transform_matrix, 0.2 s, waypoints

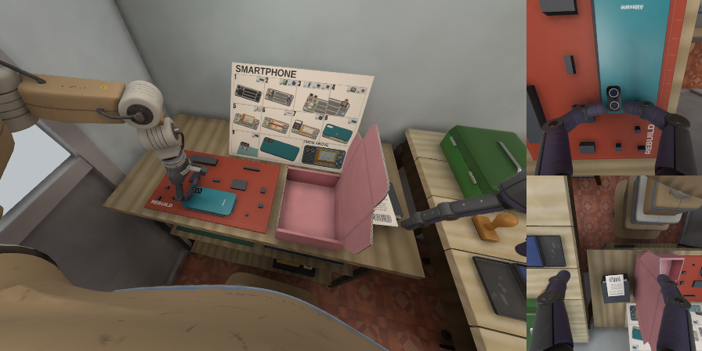R 254 -239 276, 0 0 -100, 0 100 0, 126, tips 0 -74 146, 0 74 147. L 354 320 19, 0 -3 -100, -100 -4 0, 22, tips 0 20 130, 0 -18 131. Base. Camera 94 19 543, 57 15 -80, 25 -97 0
right matrix: -1.000 0.000 -0.002 0.254 0.000 1.000 -0.001 -0.239 0.002 -0.001 -1.000 0.276; gripper: 0.126; thumb: 0.000 -0.074 0.146; index: 0.000 0.074 0.147
left matrix: 0.042 -0.999 0.004 0.354 -0.999 -0.042 -0.028 0.320 0.028 -0.002 -1.000 0.019; gripper: 0.022; thumb: 0.000 0.020 0.130; index: 0.000 -0.018 0.131
base: 0.000 0.000 0.000

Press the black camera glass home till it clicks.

right matrix: -1.000 0.000 -0.003 0.254 0.000 1.000 -0.001 -0.239 0.003 -0.001 -1.000 0.276
left matrix: 0.042 -0.999 0.004 0.354 -0.999 -0.042 -0.028 0.320 0.028 -0.003 -1.000 0.021; gripper: 0.021; thumb: 0.000 0.019 0.130
